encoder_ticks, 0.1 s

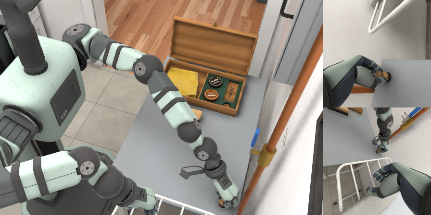R joints 149 49 46 113 57 -22 -54, 459 -234 174, -18 -10 -98, 86 47 -21, 30, tips 13 18 105, 17 61 106, 3 61 105, -11 61 102. L joints 104 -13 43 45 28 -13 -47, 674 -74 33, 12 7 -99, -82 57 -6, 12, tips 13 -25 104, 18 -49 105, 3 -50 105, -10 -48 102. Torso joints 590. Base. Camera 632 -554 1049, -20 59 -78, 94 34 1
3746,2603,2574,3337,2696,1803,1431,30,13,18,105,17,61,106,3,61,105,-11,61,102,3229,1900,2539,2555,2366,1897,1514,12,13,-25,104,18,-49,105,3,-50,105,-10,-48,102,590,0,0,2048

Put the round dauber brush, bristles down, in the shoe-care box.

3746,2603,2574,3337,2696,1803,1431,31,13,17,105,18,62,105,3,61,105,-11,61,103,3228,1900,2539,2555,2366,1897,1514,0,14,-35,102,17,-44,104,3,-47,104,-10,-45,102,590,0,0,2048
